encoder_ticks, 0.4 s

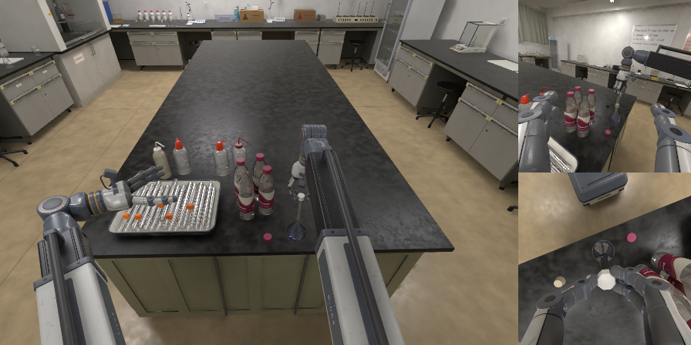R joints 0 99 201 1 -98 -72, 668 -166 241, 1 2 -100, 31 95 3, 16, tips 0 -17 145, 12 16 146, -12 17 147. L joints 36 92 80 86 -98 6, 571 251 391, 48 -88 -7, -87 -48 7, 126, tips 0 75 145, 12 -74 147, -12 -74 147. Torso joints 661. Camera 47 -1 862, 77 -2 -64, -2 -100 0
2050,3173,201,2063,933,1228,16,0,-17,145,12,16,146,-12,17,147,2459,3096,80,3029,937,2114,126,0,75,145,12,-74,147,-12,-74,147,661

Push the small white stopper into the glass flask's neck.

2049,3167,201,2063,939,1229,1,0,4,135,12,-1,139,-12,0,140,2459,3095,80,3029,937,2114,126,0,75,145,12,-74,147,-12,-74,147,661
